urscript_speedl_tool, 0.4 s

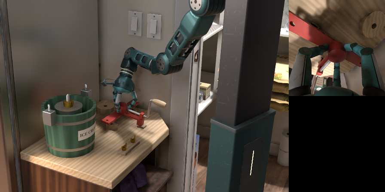R -86 863 1903, -10 99 10, 38 -6 92, 46, tips 0 -32 152, 27 15 151, -27 16 152. Base. Camera 941, 1 39 92, 100 -2 0

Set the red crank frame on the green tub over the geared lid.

speedl(in_tool([-0.059, -0.086, -0.141, -0.08, 0.32, 0.12]), a=5)
rq_move(201)
set_thumb([0.000, 0.003, -0.002])
set_index([0.000, 0.000, 0.000])
set_middle([0.000, 0.000, 0.000])
set_base([0.000, 0.000, 0.000])
